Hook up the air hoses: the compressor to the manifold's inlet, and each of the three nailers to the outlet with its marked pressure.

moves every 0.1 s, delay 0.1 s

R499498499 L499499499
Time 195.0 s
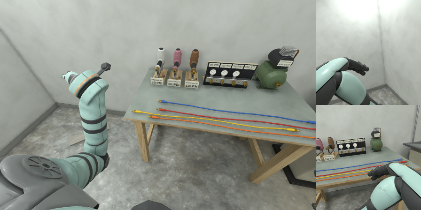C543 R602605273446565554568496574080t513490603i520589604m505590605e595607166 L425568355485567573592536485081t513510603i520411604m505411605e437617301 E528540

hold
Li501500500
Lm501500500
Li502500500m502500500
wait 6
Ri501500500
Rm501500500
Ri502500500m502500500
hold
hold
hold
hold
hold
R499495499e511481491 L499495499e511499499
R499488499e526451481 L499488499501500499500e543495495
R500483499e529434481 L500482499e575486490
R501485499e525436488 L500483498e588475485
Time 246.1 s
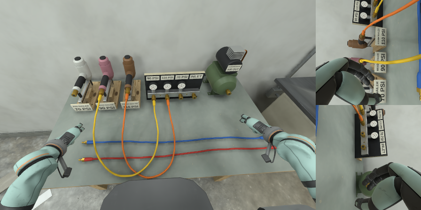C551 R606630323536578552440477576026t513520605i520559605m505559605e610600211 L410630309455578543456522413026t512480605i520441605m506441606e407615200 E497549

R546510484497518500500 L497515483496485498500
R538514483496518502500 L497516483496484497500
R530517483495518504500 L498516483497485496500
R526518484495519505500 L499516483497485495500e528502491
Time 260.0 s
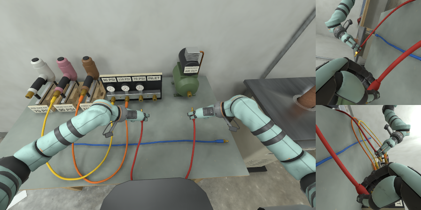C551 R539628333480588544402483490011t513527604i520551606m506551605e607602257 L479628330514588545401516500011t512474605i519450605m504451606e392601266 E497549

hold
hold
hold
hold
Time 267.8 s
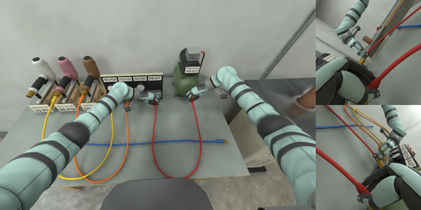C551 R546637367491599514401491494014t513528604i520555607m505555606e588589294 L494642365541589518409542496014t513473604i521447606m506446607e431595292 E497549

R502480491502501501500t500494499i500505499m500505499 L487480490501498500500t500505500i499495500m500495499
R505477483506505502500t500492500i500505499m500506499 L476475481505494500500t500508500i499492500m500493499
R507479475509509503500t500493501i500503500m501503500 L467474473508489500500t499506501i500495500m500495499
R507485473511511505500m501500500 L464478469509487500500i500499500m500499499
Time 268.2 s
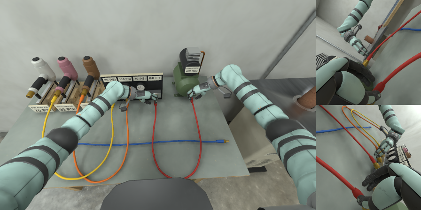C551 R548630362490597521401490499024t513523603i520559606m504560605e599591284 L486634359538589526409542492025t514478604i520441605m506441606e412601281 E497549

R506491475512511505500i500499500 L464482470510486499500
R507495477511511505500 L465485472511485499500
R507496478511511505500 L466486473511485500500
R506496479512511505500 L466486473510485500500
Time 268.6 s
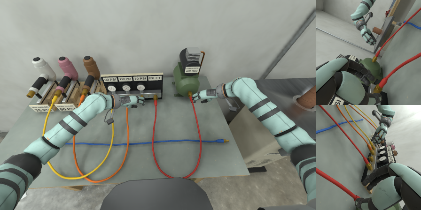C551 R551626353489591539403482514026t513520604i520559606m505559605e609598267 L471627348530583547413544478027t513480605i520441605m506441605e394604262 E497549

R506496478511511505500 L465486474510485500500e486513447
R507497477511512505500 L461487474510484500500
R507497478510513503500 L457490476509484501500
R508499479508514501500 L452493480506484503500
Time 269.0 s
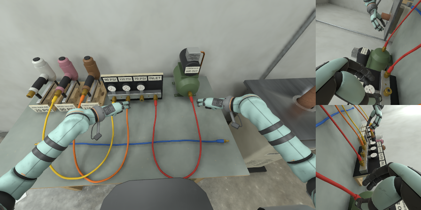C551 R554625344491582556408472528026t513520604i520559606m505559605e610604248 L454621337517575564419548465026t513480605i520442605m506441605e389609239 E497549

R509501481506515500500 L450496485502485503500
R510502483503515499500e480521466 L448500488500486503500e496497465
R510503485501516498500e475521470 L447502490499486504500
R511504486500517497500e473519474 L447502491498486504500
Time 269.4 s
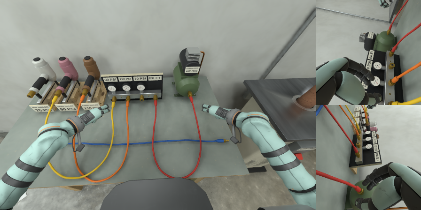C551 R559625337505578562416469546026t513520604i520559606m505559605e602613233 L432620331499573568426546450026t513480605i520442605m506441605e386607223 E497549

R511504486499517496500e470518477 L447501491498486504500
R511505486499516496500e468517479 L447502491498486504500
R511504487499516496500e467515481 L447502491498486504500
R511505487498517496500 L447502491498486504500
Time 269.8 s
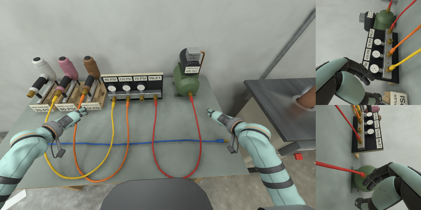C551 R565628330525578557429474566026t513520604i520559606m505559605e589620224 L408621327482575564436540435026t513480605i520442605m506441605e384603214 E497549

R511506487498517497500 L447502491498487503500
R510506487498517498500 L447502492498487503500
R509508488498517499500e470506488 L448502492497486504500
R507510490497516501500e479503492 L449505490496485504500
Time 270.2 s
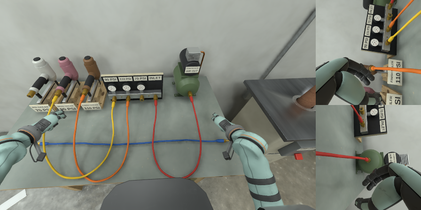C551 R570631324541578546448479583026t513520604i520559606m505559605e575623217 L385622324467576557448535422026t513480605i520442605m506441605e382599209 E497549

R506513491497516502500e482502494 L450510489496484502500
R505514491497516503500e483502496 L455517488494484500500
R504515492496515504500e485502498 L460525487492483498500
R504515492496515504500e487501500 L466529487491483497500
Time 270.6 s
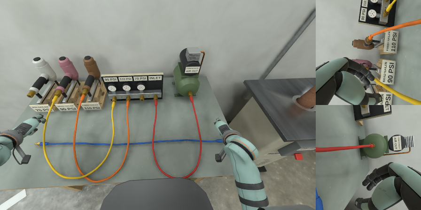C551 R572637320548582532471481594026t513520604i520559606m505559605e567624215 L364628318455579541467528410026t513480605i520442605m506441605e384602208 E497549

R504514493496515505500e489501500 L472531487491484496500
R504513494497513504500e494501502 L479527489492486496500
R504510495498511503500e499501502 L484521491493489497500
R504507496498508502500e501500502 L488516493495492498500
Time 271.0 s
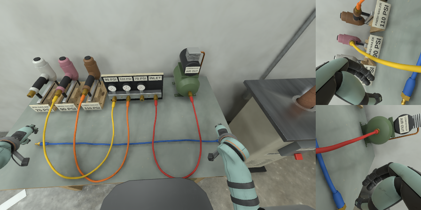C551 R574644316548586517492485599026t513520604i520559606m505559605e565625215 L352641313453586521489518402026t513480605i520442605m506441605e388606211 E497549

R502504497498505501500e501500502 L492510496497495498500
R501501499499502501500 L497504498498497499500
hold
R501499500
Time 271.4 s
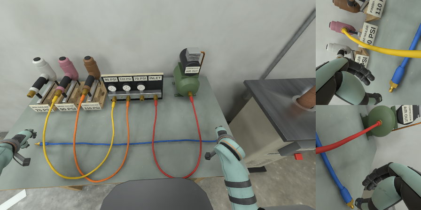C551 R574646315547587512499487599026t513520604i520559606m505559605e565625216 L349646311454588514496514401026t513480605i520442605m506441605e389608213 E497549

hold
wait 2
R502499500
L501498500
hold
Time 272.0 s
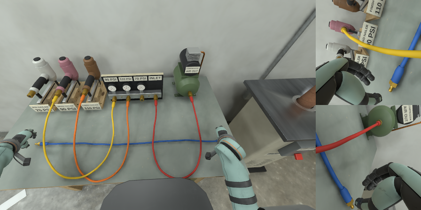C551 R575646315547587512499487599026t513520604i520559606m505559605e565625216 L349646311454588514496514401026t513480605i520442605m506441605e389608213 E497549

hold
R502501501499500503500 L502500501499500497500
R503504501498500507500e511500503 L502503501497499493500
R504507501497499510500e521498505 L503506502496499489500
R505509502496498513500e525497506 L504508503495499486500
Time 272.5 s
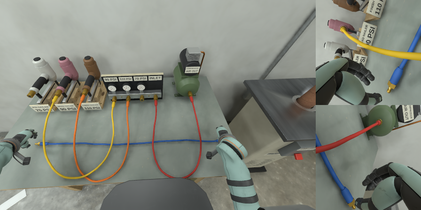C551 R575647316541591511499489599026t513520604i520559606m505559605e570624217 L350647311461591511498511401026t513480605i520442605m506441605e387606215 E497549

R505510502495498514500e520497507 L504509503495498484500
R505510502495499514500e514498506 L505508503495498485500
R505511501496499512500 L511509502496499490500
R505512501497499508500 L516510501498500495500
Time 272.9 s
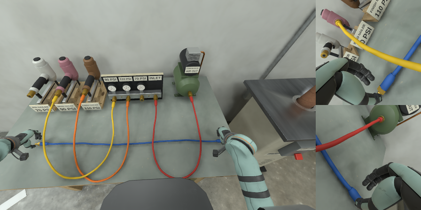C551 R576653316521598505499495600026t513520604i520559606m505559605e577623220 L352652312481598503502504400026t513480605i520442605m506441605e384604220 E497549

R504512500499500504500 L513511500
R503511500500500502500 L506511499
L502507499
R500501499 L500501500
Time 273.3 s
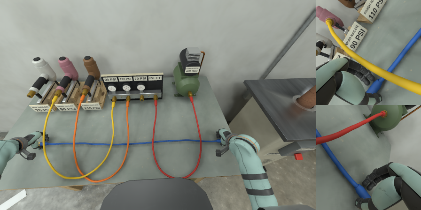C551 R577658317515599503498497600026t513520604i520559605m505559605e579623220 L357658312484599502502503400026t513480605i520442605m506441605e386606220 E497549

R500500499
hold
Rt500502500i501496500m500497500 Lt500495500i500503500m500503500
Rt500504500i501494500m500495500 Lt500493500i500505500m500505500
Rm500495500 Li500505500
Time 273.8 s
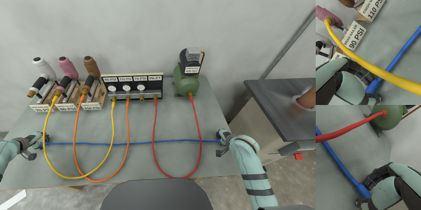C551 R577658316515599503498497600024t513521604i520558606m505558605e579623220 L356658313484599502502503400024t512479605i520443605m506443605e386606220 E497549

Rt500504500i500493499m500495500 Lt500494500i500506500m500505500
Rt500503500i500493499m500495500 Lt500495500i500506500m500505500
Rt500503500i500493499m500495500 Lt500495500i500507500m500505500
Rt499499500m500497500 Lt500500499i500507499m500500499
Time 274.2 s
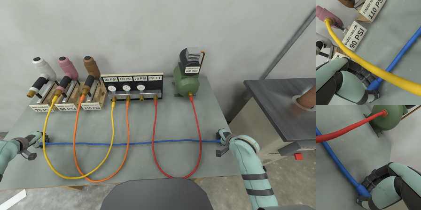C551 R577658316515599503498497600014t513525604i521552605m505552606e579623220 L356658313484599503502503400014t513474605i520447606m506447606e386606220 E497549

Rt500503499i499499499m500498499 Lt501493498i499504499m500503499
Rt501511497i498496499m500496498 Lt501486495i499506497m499506497
Rt502519494i498494498m499493496 Lt502478492i498509496m499509496
Ri499492497m499492496 Li498510496m499509496
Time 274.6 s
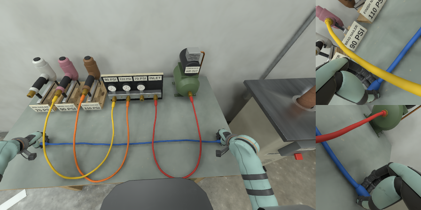C551 R577658316515599503498497600012t513526604i520551605m506550605e579623220 L356658313484599503502503400012t512473605i520449606m505448605e386606220 E497549

Rt502518494i499491497m499491496
hold
hold
R500500500
hold
